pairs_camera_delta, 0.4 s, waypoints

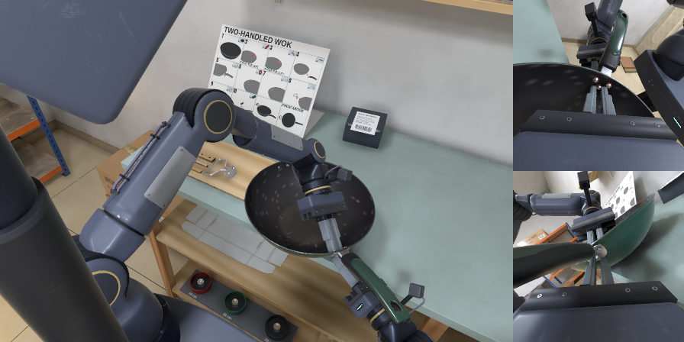R 189 202 806, -51 -65 57, 70 7 71, 7. L 178 172 820, 24 94 -24, -81 6 -58, 8. Base. Camera 746, 0 -74 -67

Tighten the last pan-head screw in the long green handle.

R: position x=-1 y=-4 z=+1 rotation rx=+5.6 ry=+13.1 rz=-6.5 grip=-3 | L: position x=+3 y=+5 z=-1 rotation rx=+7.2 ry=+17.3 rz=-8.0 grip=-4 | base forward=+0 left=+0 turn_left=+0.0
